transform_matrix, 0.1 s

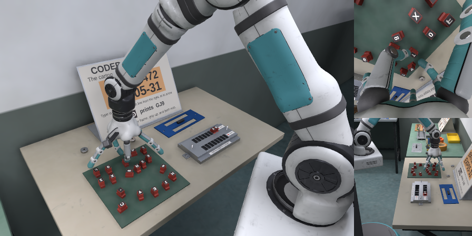R 565 -73 45, 0 0 -100, 71 -71 0, 91, tips 0 -22 147, 112 -36 129, 12 17 146, -69 95 129, -112 -36 129. Camera 174 427 604, 33 -77 -55, -90 -43 6
matrix: 0.706 0.708 0.001 0.565 0.708 -0.706 -0.002 -0.073 0.000 0.002 -1.000 0.045; gripper: 0.091; thumb: 0.000 -0.022 0.147; index: 0.112 -0.036 0.129; middle: 0.012 0.017 0.146; ring: -0.069 0.095 0.129; little: -0.112 -0.036 0.129

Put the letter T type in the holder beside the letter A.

matrix: 0.712 0.702 0.000 0.563 0.702 -0.712 -0.002 -0.074 -0.002 0.002 -1.000 0.038
